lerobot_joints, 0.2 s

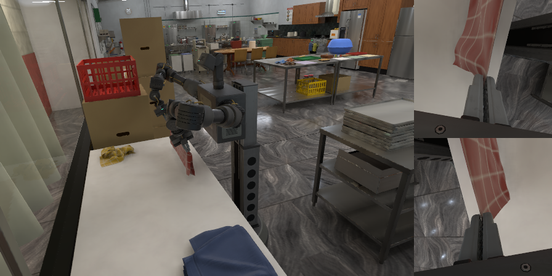R joints 125 52 -116 136 -71 36 82, 320 -296 1000, -33 13 -93, 94 3 -33, 3. L joints 113 43 -100 141 -60 30 -70, 304 180 1000, -32 -26 -91, -94 -3 34, 3. Torso joints 693. Base. Camera 553 1417 1604, -26 -88 -40, -95 30 -5
{"right_j1.pos": 125.0, "right_j2.pos": 51.9, "right_j3.pos": -116.4, "right_j4.pos": 135.7, "right_j5.pos": -71.4, "right_j6.pos": 36.4, "right_j7.pos": 82.3, "right_grip.pos": 3, "left_j1.pos": 113.2, "left_j2.pos": 43.0, "left_j3.pos": -100.4, "left_j4.pos": 141.0, "left_j5.pos": -59.8, "left_j6.pos": 30.2, "left_j7.pos": -69.6, "left_grip.pos": 3, "t1.pos": 692.7, "forward.pos": 0.0, "left.pos": 0.0, "turn_left.pos": 0.0}

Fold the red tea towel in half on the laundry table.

{"right_j1.pos": 125.0, "right_j2.pos": 52.2, "right_j3.pos": -116.4, "right_j4.pos": 136.5, "right_j5.pos": -71.5, "right_j6.pos": 36.7, "right_j7.pos": 82.6, "right_grip.pos": 5, "left_j1.pos": 113.1, "left_j2.pos": 43.2, "left_j3.pos": -100.0, "left_j4.pos": 142.3, "left_j5.pos": -59.2, "left_j6.pos": 29.8, "left_j7.pos": -68.3, "left_grip.pos": 5, "t1.pos": 692.7, "forward.pos": 0.0, "left.pos": 0.0, "turn_left.pos": 0.0}
